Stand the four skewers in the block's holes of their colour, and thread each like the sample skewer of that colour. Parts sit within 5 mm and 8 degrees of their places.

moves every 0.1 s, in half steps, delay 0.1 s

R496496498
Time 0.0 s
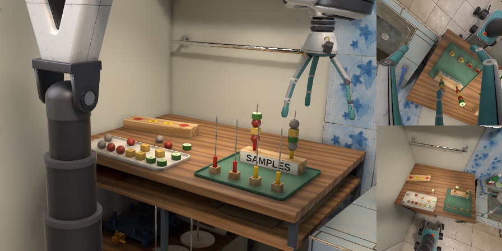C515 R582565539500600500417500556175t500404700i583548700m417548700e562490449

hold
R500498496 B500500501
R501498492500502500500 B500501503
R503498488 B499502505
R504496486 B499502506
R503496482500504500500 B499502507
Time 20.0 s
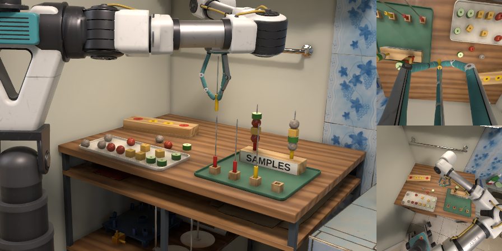C515 R520573622500600500450500587008t500491698i509506699m491506699e542516534

R412514606500494500500e464524622
R412516606502494501500
R412514606503494499500
R410516606503494499500
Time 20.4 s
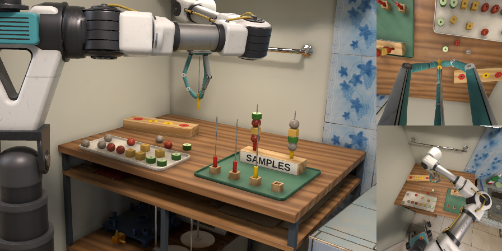C515 R506576641500600499447500585008t500491698i509506699m491506699e535520556

R410516606
R412514606503496499500
R412512606502496501500e419512607
R412512606502494501500e411508604
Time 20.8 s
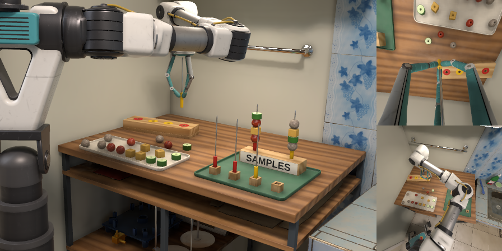C515 R491580661500600499445500583008t500491698i509506699m491506699e523523576

R412512606e404500601
R414512607503496499500
R415508610503496499500
R419508607
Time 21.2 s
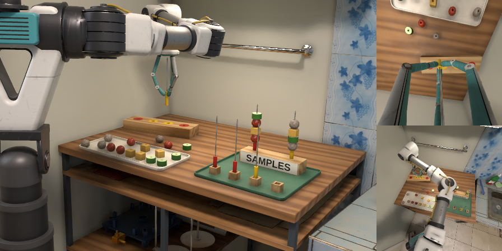C515 R477582680499600499443501582008t500491698i509506699m491506699e505523593

R423506600
R441504579e384480560
R460500555e412478539
R479496530
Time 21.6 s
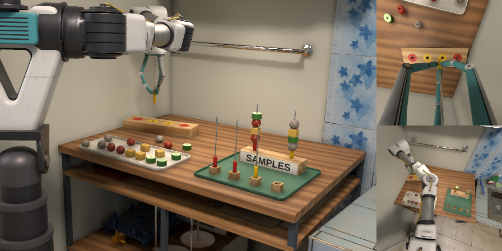C515 R466584695500600499442501581008t500491698i509506699m491506699e484520605

R491496511m509494496
R495498502
hold
hold
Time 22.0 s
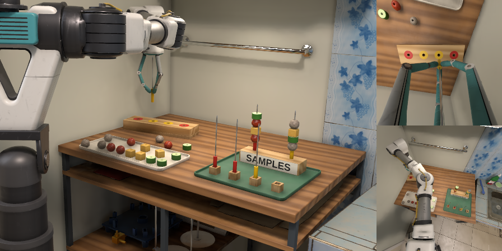C515 R465584697500600500442500581007t500491698i509506699m491505699e482519606

hold
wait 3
R499496493
hold
hold
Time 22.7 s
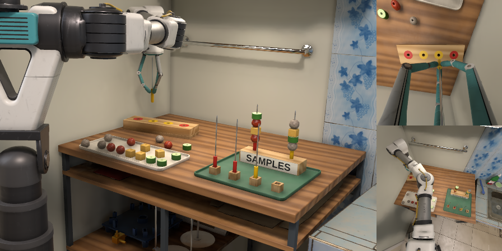C515 R465584697500600500442500581007t500491698i509506699m491505699e482519606

hold
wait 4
R499514497
R499534497
R501562498
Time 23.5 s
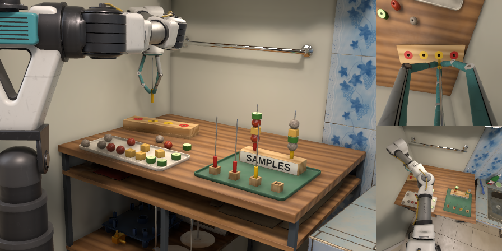C515 R465586697500600500442500581007t500491698i509506699m491505699e482521606

R500578500
R501576498
R501560498
R499540497
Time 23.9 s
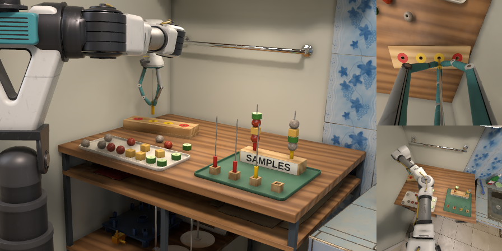C515 R465599697500600499442500581007t500491698i509506699m491505699e481527606

R497528497
R497524497i490495496m510495496
R498520495
hold
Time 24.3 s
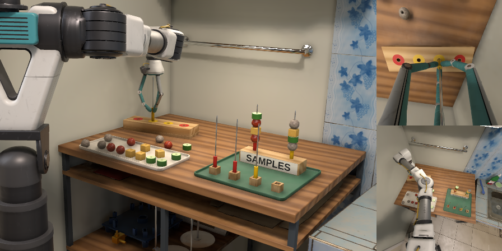C515 R465604698500600500442500581007t500491698i509505699m491505699e481530606

R497504497
hold
hold
hold
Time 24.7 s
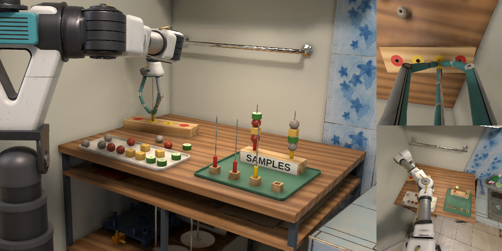C515 R465605698500600500442500581007t500491698i509505699m491505699e481530606

R500508496
R500518494
R499526493
R498526495t500504499i493496497m508496497
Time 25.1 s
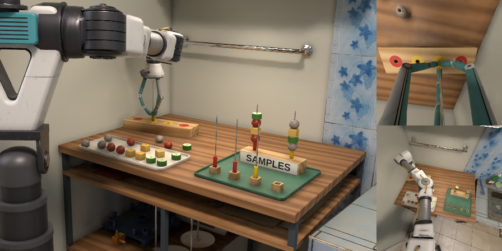C515 R465608697500600500442500581007t500491698i509505699m491505699e481532606

R498516495t500501500i498499499m503499499
Rt500499500i501500500m499500500
Rt500499500i501501500m499501500
Rt500498500i501501500m498501500
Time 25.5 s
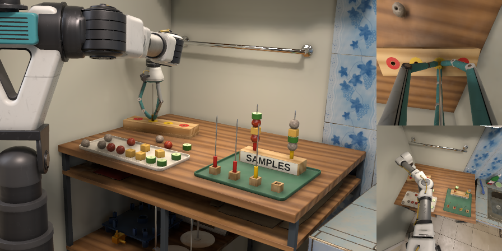C515 R465610697500600500442500581011t500489699i511506699m490506699e480533606

Rt500498500i502501500m498501500
Rt500494500i505503500m495503500
Rt500491500i507504500m492504500
hold
Rt500495501i504502501
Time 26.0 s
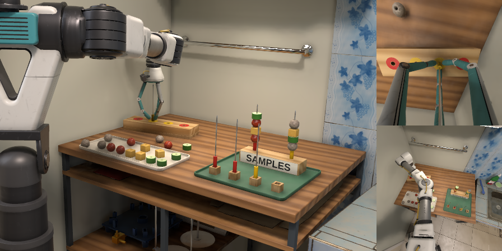C515 R465610697500600500442500581022t500483699i515509699m485509699e480533605

hold
hold
R499476497
R499450497e498476504
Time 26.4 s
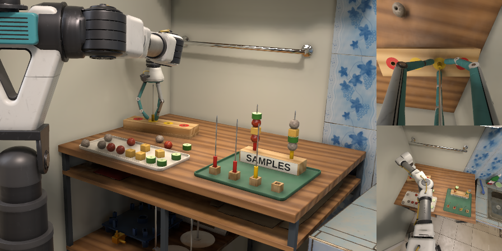C515 R465610697500600500442500581031t500478700i519511700m481511699e481533605

R499412497e505454504
R498384495
R498368495
R498364495
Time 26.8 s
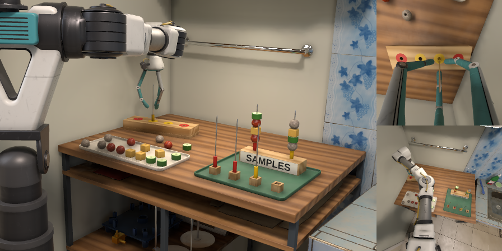C515 R465593697500600500442500581031t500478700i519511700m481511699e483524606

R500378494
R504396486
R518416462
R536430435e580480464
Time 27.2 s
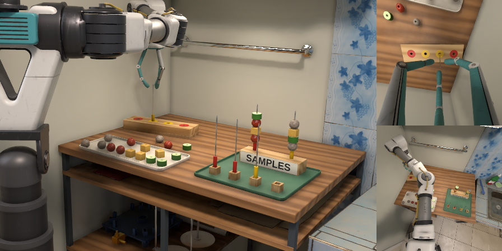C515 R466576696500600500442500581031t500478700i519511700m481511699e483517606

R554444408e613492443
R563454392500502500500e623496428
R566466384
R566470383497504501500
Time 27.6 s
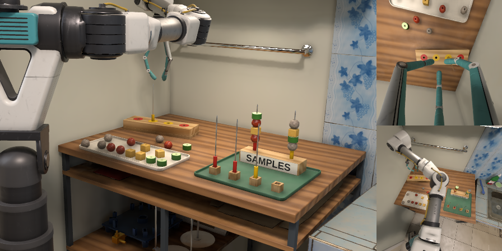C515 R476566679500600501442499582031t500478700i519511700m481511699e506515593

R566476383497504501500
R567480381497506501500
R567484381497506501500
R567484381498506499500
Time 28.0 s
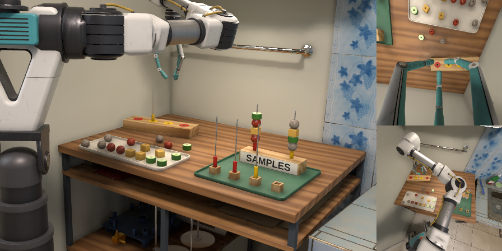C515 R488563659500600501445499583031t500478700i519511700m481511699e523516577

R566486383498506499500e572494396
R566488383498506499500
R567490381497508501500
R567494381
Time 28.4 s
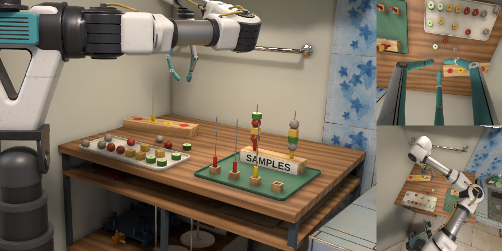C515 R498561641501600501448499585031t500478700i519511700m481511699e532515562

R569496381497508501500
R568496383
R568496383498508499500
R567498381498506499500
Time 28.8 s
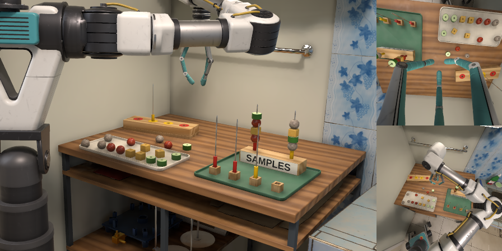C515 R512561618500600501452500588031t500478700i519511700m481511699e542514535

R567502381498508499500
R567502381499506502500e508496360
R566504383499506502500
R566508383500506500500
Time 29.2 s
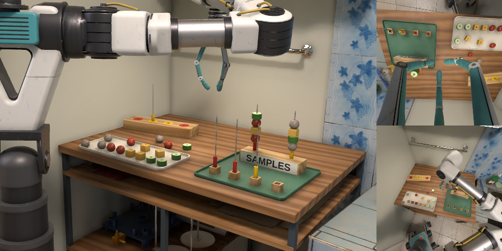C515 R524562598500600501455499589031t500478700i519511700m481511699e544513511

R568512383498506499500
R566514383498506499500
R566516384498506499500e465478371
R566520384e458478376
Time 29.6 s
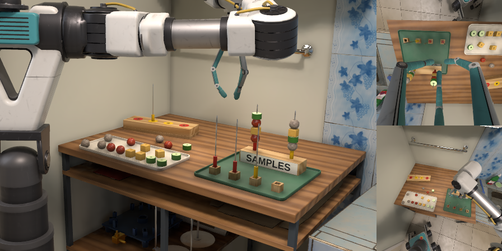C515 R534564581500600500458500591031t500478700i519511700m481511699e541512494

R565528386500504500500e453486383
R563538392500504500500e454500398
R553548409
R540560430
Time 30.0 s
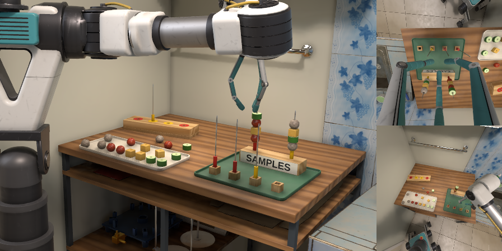C515 R545570561500600500460499592031t500478700i519511700m481511699e533510473

R521580459
R508600482e492512484
R500614496e501514498
R498612499e505516509
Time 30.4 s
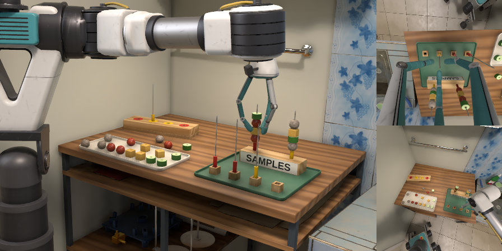C515 R549584554499600500461500592031t500478700i519511700m481511699e528511464

R498590499e505510509
R498560499e505508509
R497532501
hold
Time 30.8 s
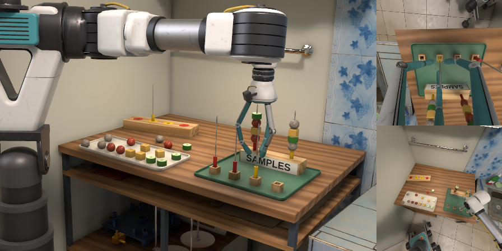C515 R549599554500600500461500592031t500478700i519511700m481511699e529513465

R497504501
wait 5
R497498501
R497498503
hold
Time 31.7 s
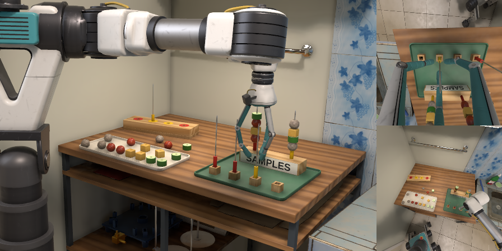C515 R549601554500600500461500592031t500478700i519511700m481511699e529513465

hold
hold
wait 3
R498510499
R498524499
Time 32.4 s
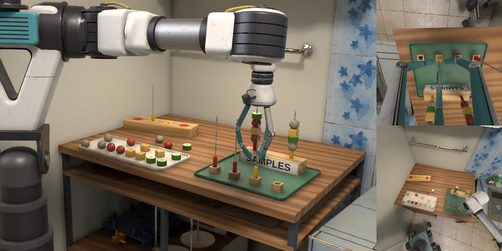C515 R549601555500600500461500592031t500478700i519511700m481511699e529513465

R498542499
R498550499e507512514
R498546499
R497534501
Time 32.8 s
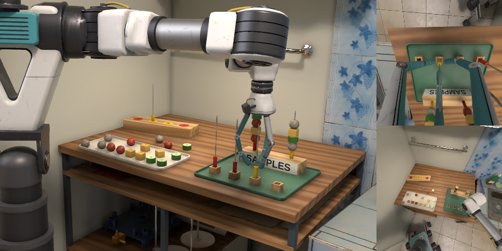C515 R549608555500600500461500592031t500478700i519511700m481511699e530513466

R498518499
hold
hold
R498498499t500504500i497499500m501499501
